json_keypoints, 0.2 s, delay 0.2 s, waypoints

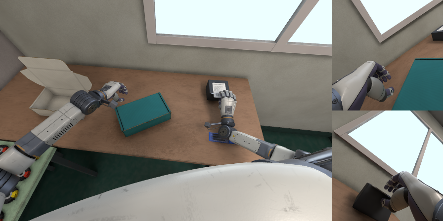R 535 -447 77, 86 -31 -41, 38 -13 91, 26, tips 15 27 125, 21 67 126, 4 67 125, -13 68 121, -27 70 109. L 613 82 149, 23 -29 -93, -82 46 -34, 22, tips 15 -29 124, 21 -65 125, 4 -66 125, -12 -66 121, -27 -68 109. Base. Head -14 57. Camera 118 -17 718, 52 -13 -84, -24 -97 0
{"right": {"points": [431.7, -410.4, 125.3, 526.4, -444.0, 55.8, 543.9, -450.1, 97.7], "thumb": [14.7, 26.5, 124.6], "index": [21.0, 67.3, 125.8], "middle": [4.3, 67.3, 125.4], "ring": [-12.7, 68.1, 121.3], "little": [-27.4, 70.2, 109.2]}, "left": {"points": [585.5, 116.5, 260.6, 595.7, 91.8, 141.8, 630.0, 72.6, 156.1], "thumb": [14.9, -28.6, 124.0], "index": [21.0, -65.2, 125.2], "middle": [3.7, -65.7, 125.0], "ring": [-12.1, -66.2, 121.4], "little": [-27.1, -68.2, 109.1]}, "base": [0.0, 0.0, 0.000], "head": [-0.248, 0.999]}

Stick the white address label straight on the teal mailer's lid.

{"right": {"points": [431.3, -409.5, 126.2, 528.0, -443.9, 61.8, 541.2, -448.6, 93.4], "thumb": [14.7, 31.6, 124.6], "index": [21.0, 60.1, 125.8], "middle": [4.3, 62.3, 125.4], "ring": [-12.7, 64.1, 121.3], "little": [-27.4, 65.2, 109.2]}, "left": {"points": [585.4, 116.4, 260.3, 595.5, 91.4, 141.5, 629.5, 72.5, 155.6], "thumb": [14.3, -28.2, 124.2], "index": [21.0, -65.5, 125.3], "middle": [3.7, -64.8, 124.9], "little": [-27.1, -69.0, 109.0]}, "base": [-0.1, 0.1, 0.000]}
